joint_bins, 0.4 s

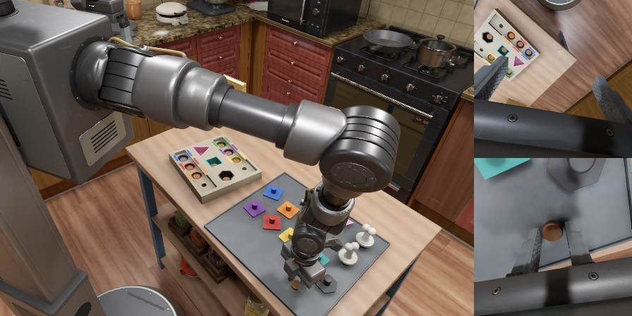R joints 51 91 -123 104 -19 -13 -50, 146 -598 27, 0 0 -100, -59 -81 0, 32. L joints 136 5 -92 125 -61 37 -141, 314 15 490, 0 0 -100, 0 100 0, 110. Torso joints 914. Base. Camera -353 -615 832, 72 28 -64, 38 -92 2

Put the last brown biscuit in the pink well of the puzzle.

128 128 128 128 128 128 128 61 128 128 128 128 128 128 128 255 128 128 128 128
